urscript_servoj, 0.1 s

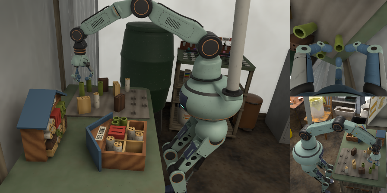R joints 8 52 63 1 57 -13, 624 -93 103, 0 0 -100, 100 7 0, 36, tips 0 -25 132, 23 13 132, -23 13 133. Torso joints 286. Base. Camera 407 1110 581, -11 -90 -43, -99 9 7
servoj([0.1447, 0.9142, 1.1050, 0.0241, 0.9953, -0.2235])
rq_move(191)
set_thumb([0.000, -0.025, 0.132])
set_index([0.023, 0.013, 0.132])
set_middle([-0.023, 0.013, 0.133])
set_torso([0.286])
set_base([0.000, 0.000, 0.0000])

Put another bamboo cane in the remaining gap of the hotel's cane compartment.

servoj([0.1443, 0.9374, 1.1045, 0.0240, 0.9722, -0.2232])
rq_move(201)
set_thumb([0.000, -0.020, 0.132])
set_index([0.019, 0.011, 0.132])
set_middle([-0.019, 0.010, 0.133])
